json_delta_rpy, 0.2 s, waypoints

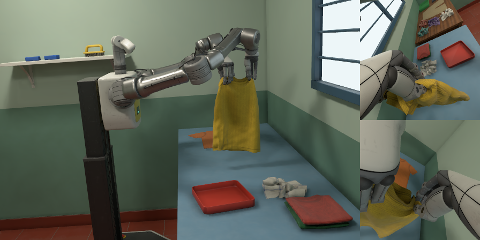R 726 -79 1268, 0 0 -100, 25 97 0, 3, tips 18 44 132, 25 63 135, 6 64 135, -11 58 131. L 596 -81 1258, 0 1 -100, -37 93 1, 2, tips 17 -43 133, 24 -61 135, 6 -62 135, -11 -57 131. Base. Camera 362 -1894 1482, 0 98 -22, 100 -1 -7

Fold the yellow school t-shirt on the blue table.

{"right": {"position": {"x": -6.2, "y": 15.7, "z": 0.0}, "rotation": {"roll": 0.0, "pitch": -0.1, "yaw": 0.0}, "grip": 0.00, "thumb": {"thumb_x": 0.0, "thumb_y": 11.0, "thumb_z": -4.0}, "index": {"index_x": -1.5, "index_y": -8.5, "index_z": -3.0}, "middle": {"middle_x": -0.2, "middle_y": -4.0, "middle_z": -1.8}, "ring": {"ring_x": 0.0, "ring_y": 0.4, "ring_z": 0.0}}, "left": {"position": {"x": -5.3, "y": 15.3, "z": 0.1}, "rotation": {"roll": -0.1, "pitch": 0.1, "yaw": 0.0}, "grip": 0.00, "thumb": {"thumb_x": 1.0, "thumb_y": -12.3, "thumb_z": -4.4}, "index": {"index_x": -1.3, "index_y": 8.6, "index_z": -3.2}, "middle": {"middle_x": 0.3, "middle_y": 3.9, "middle_z": -1.6}, "ring": {"ring_x": 0.0, "ring_y": -0.1, "ring_z": -0.1}}, "base": {"forward": 0.0, "left": -0.1, "turn_left": 0.0}}
